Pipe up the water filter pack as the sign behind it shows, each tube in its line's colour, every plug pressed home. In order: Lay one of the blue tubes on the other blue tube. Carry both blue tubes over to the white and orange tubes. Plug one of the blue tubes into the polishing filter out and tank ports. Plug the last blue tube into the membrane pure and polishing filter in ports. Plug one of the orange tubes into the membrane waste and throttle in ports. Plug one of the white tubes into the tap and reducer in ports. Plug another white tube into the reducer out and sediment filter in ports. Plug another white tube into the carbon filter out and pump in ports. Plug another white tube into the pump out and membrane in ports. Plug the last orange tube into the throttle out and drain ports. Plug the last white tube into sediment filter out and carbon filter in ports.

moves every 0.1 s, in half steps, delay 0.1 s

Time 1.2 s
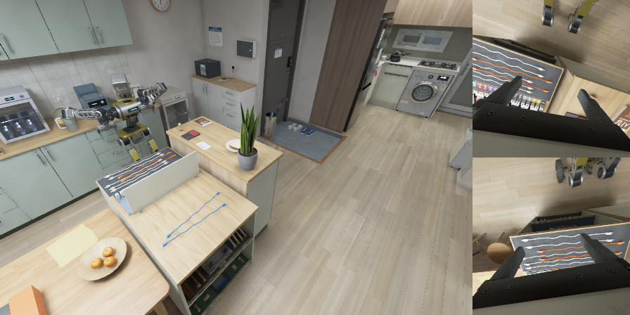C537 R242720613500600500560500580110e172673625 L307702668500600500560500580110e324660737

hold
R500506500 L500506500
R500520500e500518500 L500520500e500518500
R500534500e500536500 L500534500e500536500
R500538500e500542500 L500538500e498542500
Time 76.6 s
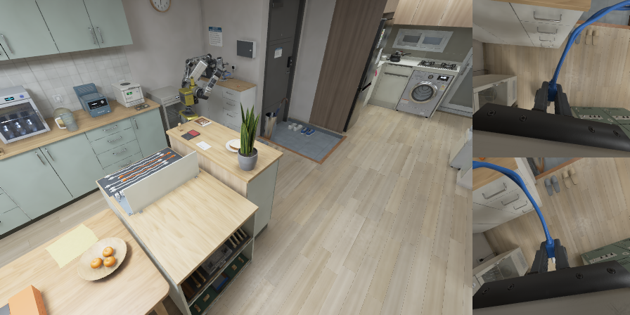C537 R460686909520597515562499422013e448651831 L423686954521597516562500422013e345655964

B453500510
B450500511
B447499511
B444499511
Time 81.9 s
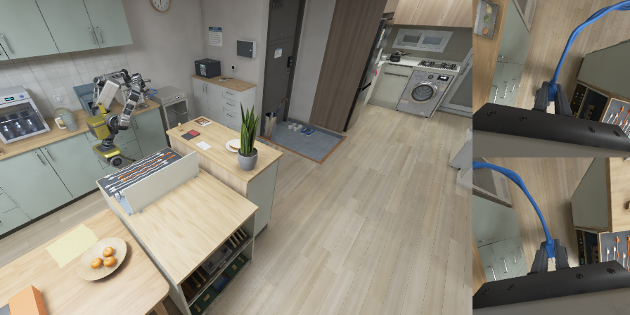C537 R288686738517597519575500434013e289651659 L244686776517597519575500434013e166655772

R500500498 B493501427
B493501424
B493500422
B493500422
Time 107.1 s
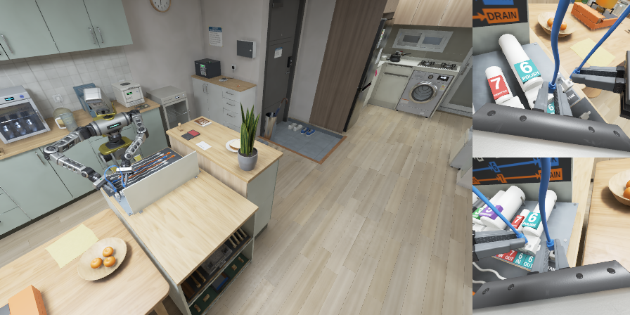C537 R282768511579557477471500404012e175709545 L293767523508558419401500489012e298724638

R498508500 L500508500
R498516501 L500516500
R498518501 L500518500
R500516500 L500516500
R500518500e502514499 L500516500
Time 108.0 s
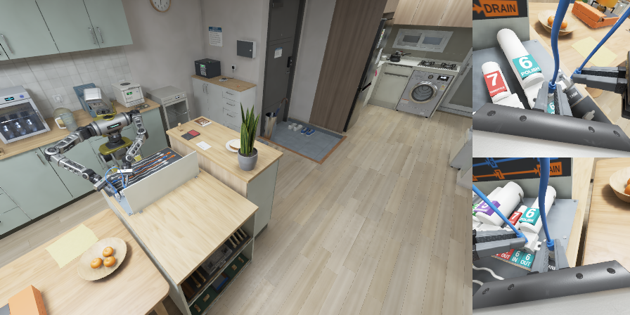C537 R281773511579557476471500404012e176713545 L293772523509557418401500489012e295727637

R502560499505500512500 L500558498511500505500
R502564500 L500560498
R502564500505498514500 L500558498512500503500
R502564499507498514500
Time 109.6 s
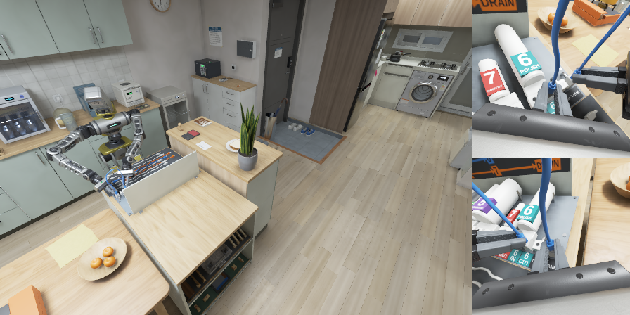C537 R281774511578557476471500404012e177714545 L293774523508558419401499490013e293728636

hold
R507516487
hold
R507518487 L507514489500498502500
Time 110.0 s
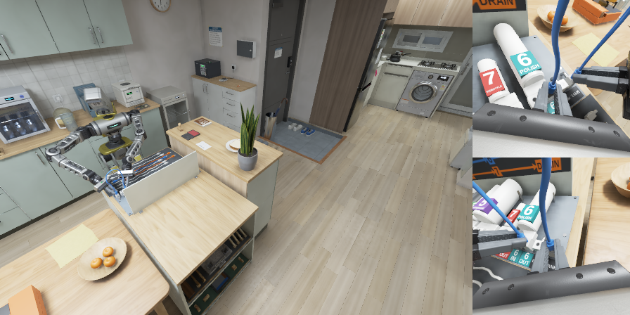C537 R281774511579557477471501404012e176714545 L293774523508559419400499490012e293728637

R507520487499500504500 L508516492498496501500
R509518488 L508512494498496500500
R507512487 L508506494498498500500
R507508487 L508502494
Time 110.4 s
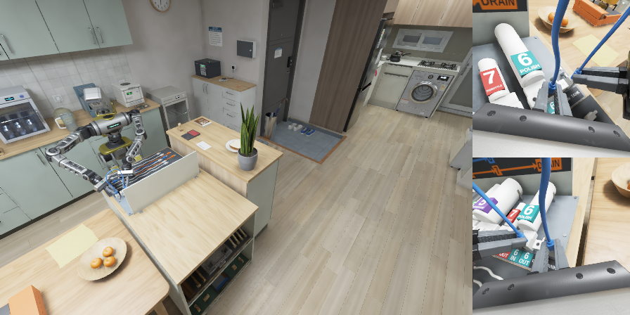C537 R281774511578558477472501404012e176713545 L293774523509558419401499489012e294728637

R507506487
L508500494
hold
hold
R507514489 L508522494502498500500
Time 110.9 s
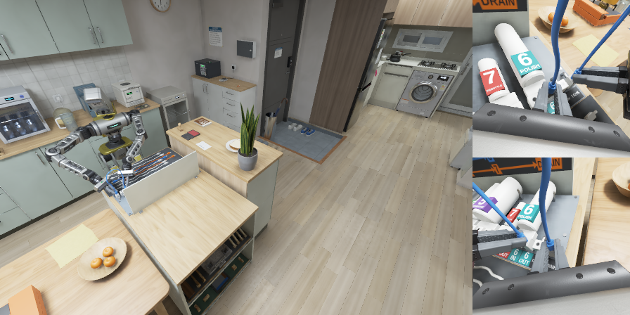C537 R281774511578559478472501404012e176713545 L293774523508558419401499489012e294728637

R507518489 L508542492506498501500
R507520489500502502500 L508560492510498502500
L508574492511498505500
R504512491502500500500 L504512491502500500500
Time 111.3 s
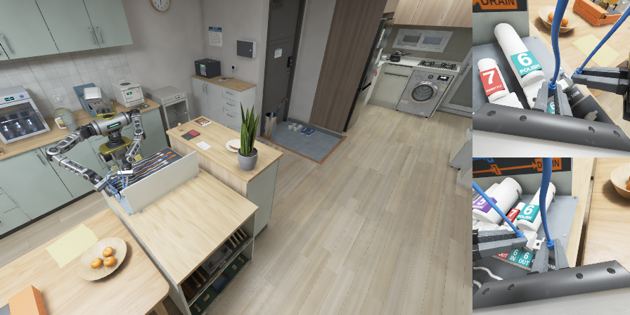C537 R281774511578558476471500404012e177713545 L293775522508558419401499489013e290729635

hold
L503506495502500500500
R504512491
hold
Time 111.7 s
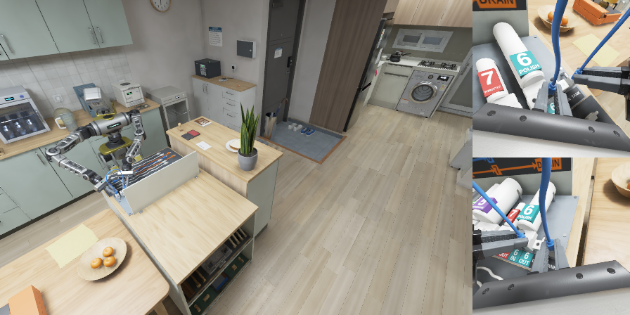C537 R281774511578558477471501404012e176713545 L293775522508558419401499490012e293728636

hold
R504514491 L504506499502498500500
R506516491498500501500 L505506503
R506510491 L505500503500498500500
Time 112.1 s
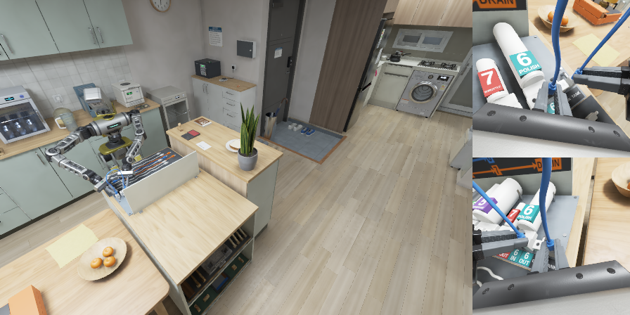C537 R281774511578558477472501404012e176713545 L293775522508558419401499489012e293728636

R504504491 L505492503500498498500
R504502491
R506502491498502500500
hold
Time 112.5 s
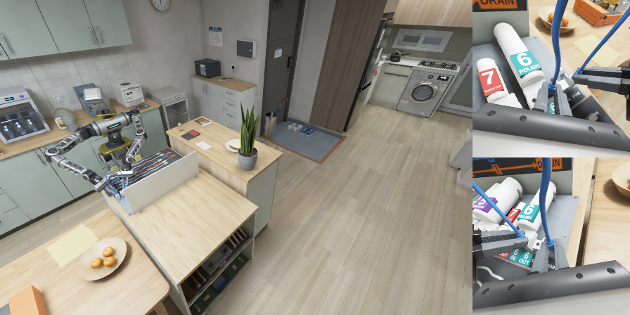C537 R281774511578558477472501404012e176713545 L293775522509558419401499489012e294728637

hold
R506508493 L505514503504500501500
R506514493 L505534503510500502500
R506516493 L505556503514498503500
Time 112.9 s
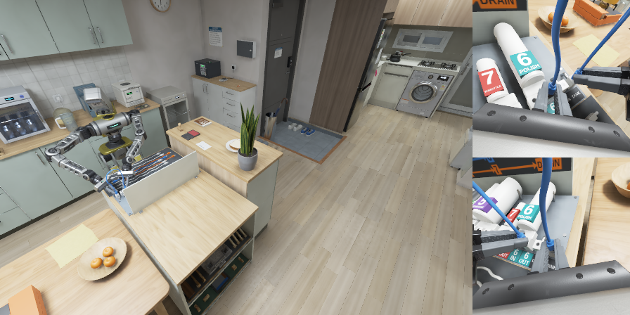C537 R281774511578558476471500404012e176713545 L293775522508558419401499489012e292728636

R504516491500500502500 L503572503516498504500
L505576503
R504512491502500500500 L504512491502500500500
B500500500
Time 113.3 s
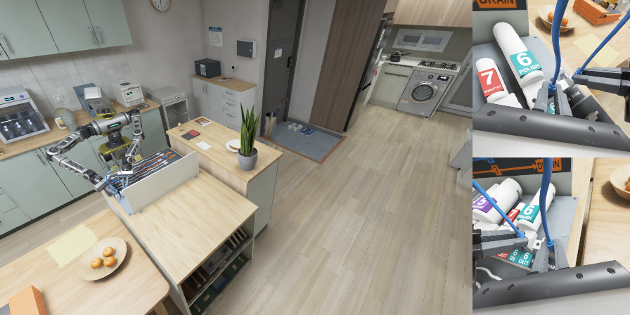C537 R281774511579557476471500404012e176714545 L293775522508558419401499489012e291728636

hold
hold
hold
R504514493 L505516495
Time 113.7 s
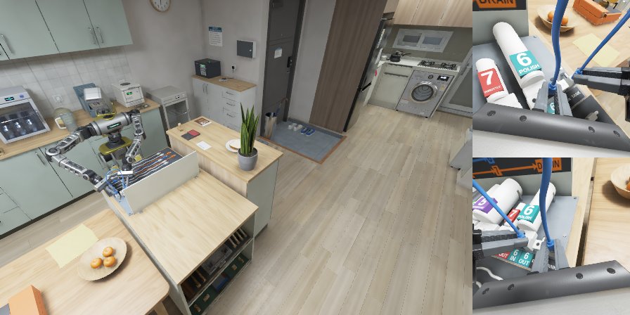C537 R281774511578557476471500404012e176714545 L293775522508558419401499490012e291728636

R506516493501500502500 L504518499502498500500
R506510493500500502500 L504512499
R504504491 L504504499500498500500
R504502491
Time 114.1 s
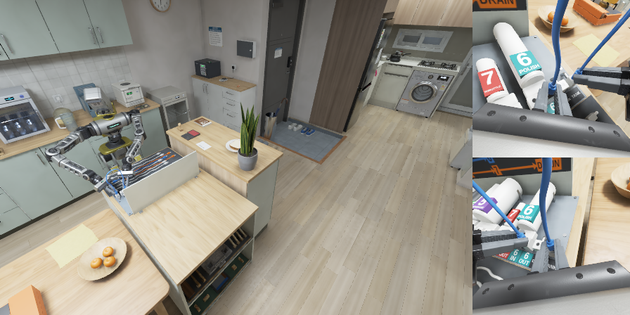C537 R281774511578558477471500404012e176713545 L293775522508558419401499489012e293728637

hold
hold
R504502491498502500510 L504504499502500500510
R504502493498502500508 L504504499502500500508
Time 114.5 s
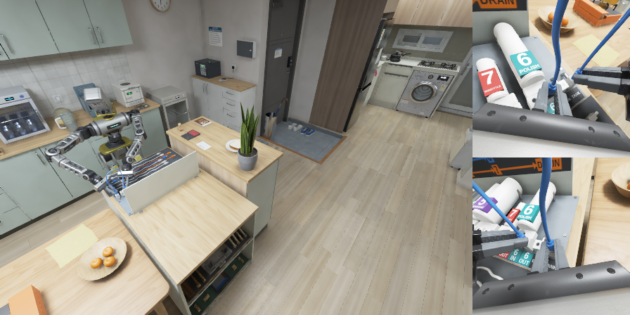C537 R281774510578558476471500404022e176713545 L293775522508558419401499489022e293727637

hold
hold
R489492502500498502500 L500494510502500499500
R470476505499496506500 L497478528505502497500
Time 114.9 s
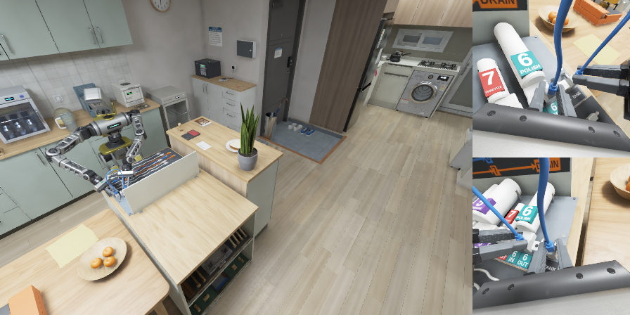C537 R281774510578558476471500404020e176713545 L293775523508559420401499489020e294727637

R460468511497494514500 L496468540512506495500
R465474516494488523500 L497476545522510493500
R476486523493484529500 L502486550529514491500
R481492526492482533500 L513492559531516489500
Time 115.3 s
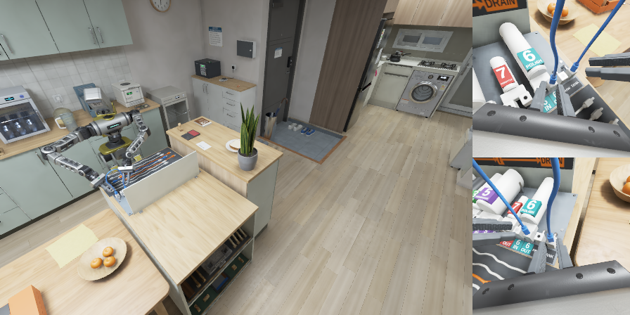C537 R274768514570569480480492402020e170709546 L293769532507569428400506496020e303719641

R483494529492482535500 L524494572533514490504
R484496531492482533500 L532494582533514492500
R486498532490482533500 L540496592533514492500
R488498532490482533500 L546498598531514489500
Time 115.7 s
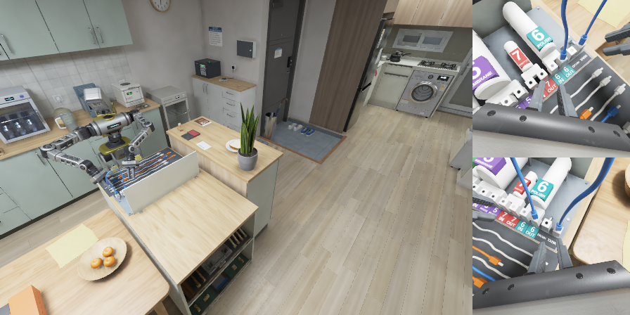C537 R270767520553583483496483402020e173705546 L300768549506584446401513509024e313713649

R490498533492484531504e527476498 L552498601531514489500
R490500533493484529500e531472499 L554500601531514491500
R491500531493484529500e533476500 L554500600529514493500
R491500531493486529500 L554502600529512493500
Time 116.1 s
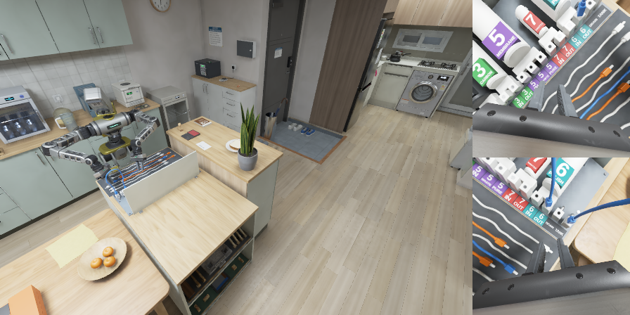C537 R268767527535592484513478403024e179700545 L311768571508593465404517523024e322707661

R492502531493486529500 L556502600529512491500
R492502531493486529500 L556504600529512491500
R492502533493484529500 L556504602529512491500
R490506533493484529500 L554506601529514491500
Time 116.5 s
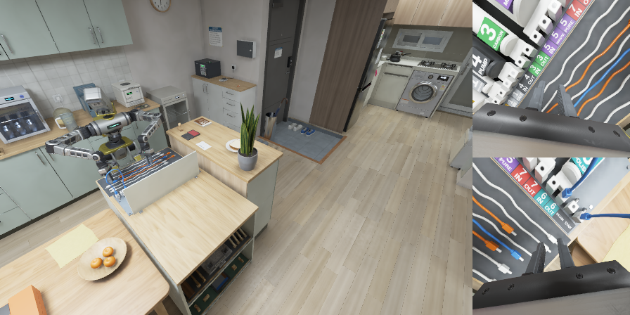C537 R266767534516597482529477407024e187696546 L323768593512598484408517535024e328704672

R490508533492484531500 L552506599529514491500
R488510534492482533500 L550508599531514489500e511482540
R488510534492482533500 L543510593533514490500
R486512532492482533500 L535512585533514490500
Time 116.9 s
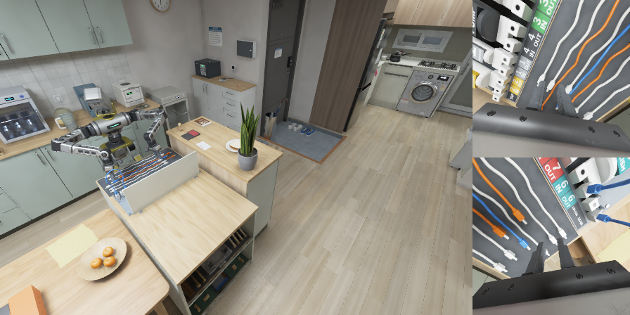C537 R264769542495597477546481413024e198693547 L334770614519598505414515549024e331701682

R485516529492484533500 L525514574531514489500
R483518529490484533500 L516514563531514489500
R479518526490482533500 L504514550531514489500
R478518523492482533500 L493516535533514490500
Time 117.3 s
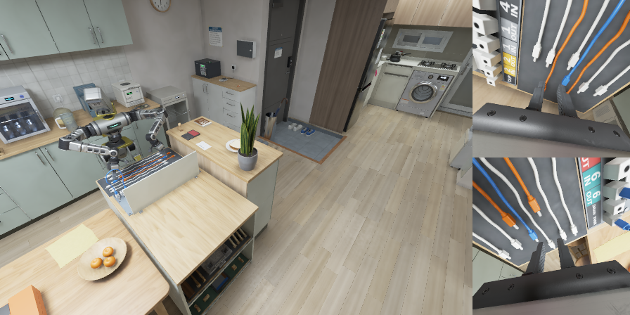C537 R260772548475591468561489421024e209693550 L337773628529593524421508561024e331700683

R478520523492482531500e549504518 L483518527533514490500
R478522522492482533500e551506520 L478520522531514489500
R482518516494486525500e541506518 L482516516525512492500
R492508508497494512500e518504509
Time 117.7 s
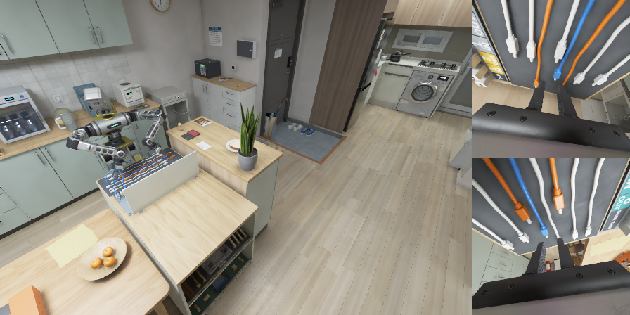C537 R256777552460582459571500430024e219694554 L334777633539583541428500569024e329701674

hold
L500500500
hold
hold
R497522503500506500494 L499522504500498498496
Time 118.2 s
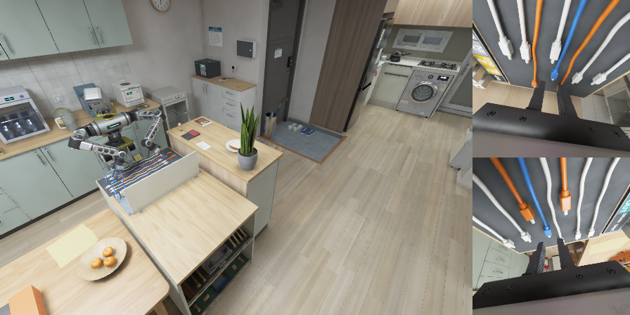C537 R255777553459582459572500430024e220694554 L334777633539582541428499570024e329702674

R494542507500512498500 L496544507500494498500
R495544505 L497544505
R498530501e503526497 L500530500
R500518500e496528493 L500518500498500500500
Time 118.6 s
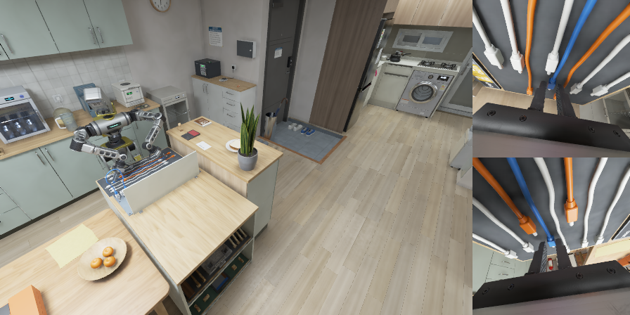C537 R255785554458582461568500426018e221700554 L333785634539582543426500568020e329706672

Re497518495 L500510500
R500504500
hold
hold
R500504498500500500482 L500504500500500500479
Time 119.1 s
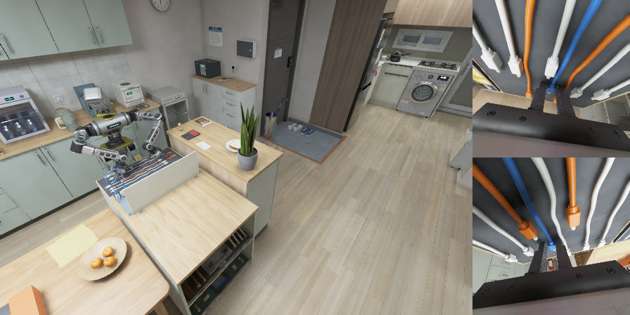C537 R255786554458582461568500426018e221702553 L333785634539582542426500568020e329707672

hold
hold
hold
R500500498 L502500499498500501500
R502482500502506490500 L502482499489496502500
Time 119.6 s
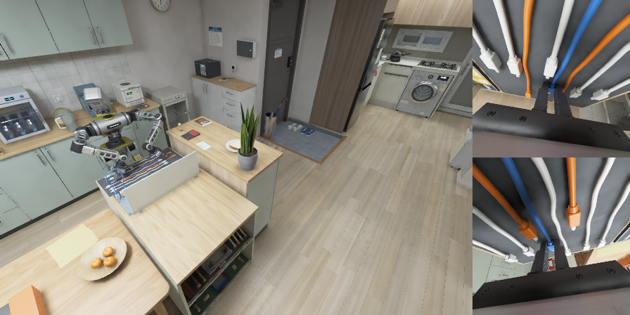C537 R255786554458582461567500426012e221702553 L333785634539582542426500568012e329707673

R504460501505512479500 L504460501481490504500
R503450503505516472500 L503448503472484506500
R504452501505518470500 L504452501470482505500
R506460499506518468500 L504460499468482507500
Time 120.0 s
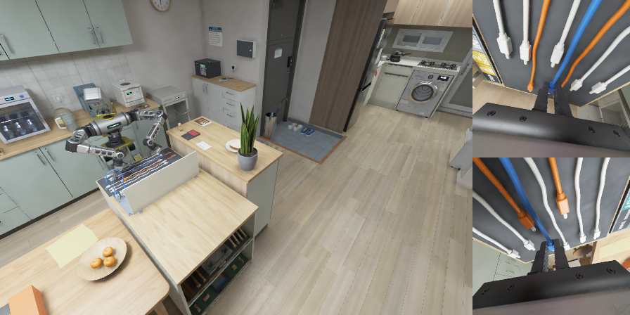C537 R255778554468589467560491420012e210696550 L334777634533589531421508560012e332701684

R507464498504518468500 L505464497468484507500
R509472496504518468500 L505470495468484505500
R512478495506518468500 L506478491470482505500
R514482493506520466500 L507482487469482507500
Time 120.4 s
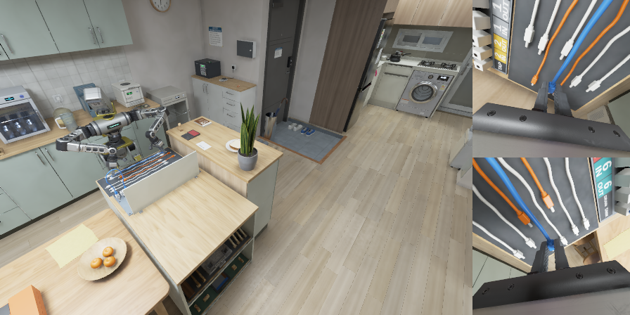C537 R257770553487595473545481413012e198694547 L335770633526596512413518547012e334699696

R514484491506520466500 L508484485468482507500
R514486491506518468500 L507486481468482505500e500500541
R517486490504518468500 L505488479468484505500e499502537
R519488488504518468500 L504488476468484507500e498504533
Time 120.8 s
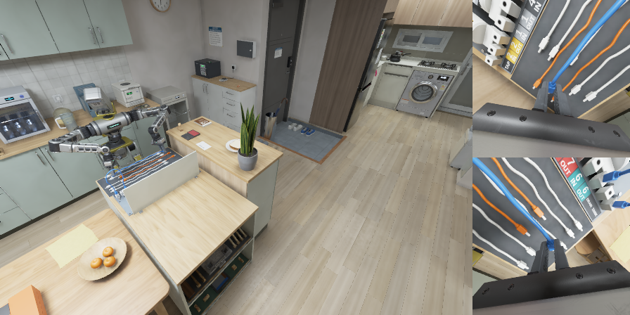C537 R260767552507597477527476407012e188695546 L336767630522597493407523530012e334700705

R522486487506518468500 L502488474468482507500e499510531
R522488487506518466500 L503488470468482507500
R522490487506518466500 L502488466468484507500
R522490485506518468500 L499490463468484505500
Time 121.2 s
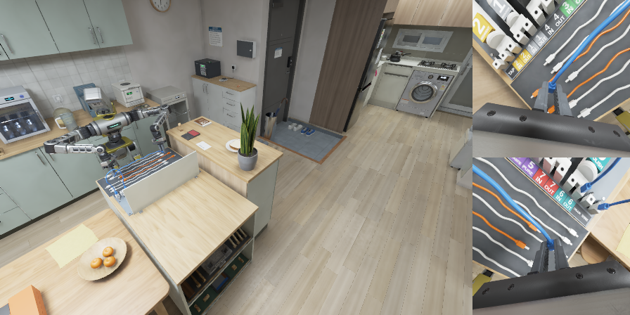C537 R265764549528593478507475403012e180698546 L337764624519594472403523512012e334702711

R525490483504518468500 L499490463468482505500
R524492485504518466500 L497492460468482507500
R524492485506518466500 L496492456468484507500
R525492483506518468500 L495492453468484505500
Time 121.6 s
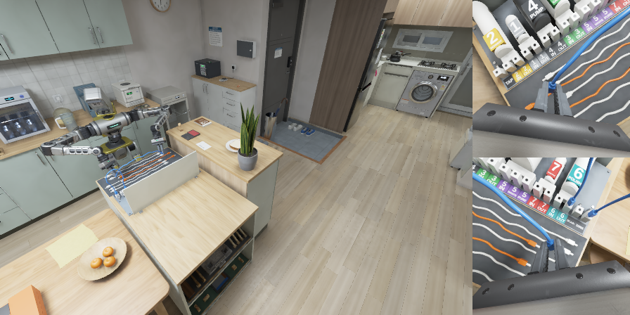C537 R270762545547585476488479403012e174702546 L336762615520586453402519494012e334706712

R525494483506520468500 L491494451466482504500
R526494486504520466500 L488496448466482504500
R526496486504518466500 L485496445468484507500
R526496488506518466500e496514499 L480496440468484507500e504528468
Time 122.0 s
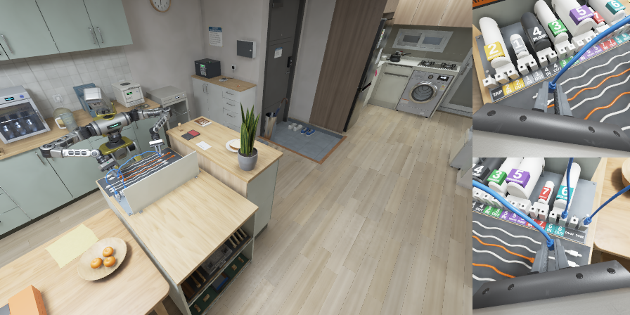C537 R276761542563572471470488405012e171707546 L334761604524573436403512477012e334711709

R526498488506518468500e500520498 L477498435468482507500e502536457
R528500488504514474500 L468500427474486504500e500538440
R528502486502510482500 L463502417483490504500e495534419
R528502488500506490500 L456500411489494502500e490524407
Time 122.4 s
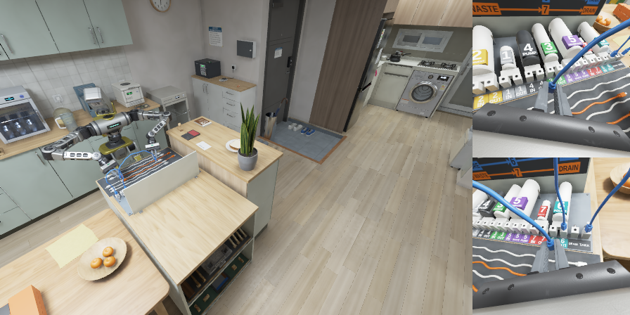C537 R282761539573559465458499409012e173711545 L328761589529560425406502465012e334718696

R527504492 L450504410e481518399
R524506495 L445508411e475516401
R524508494 L446508409e466512401
R529514491 L452512408e458512401
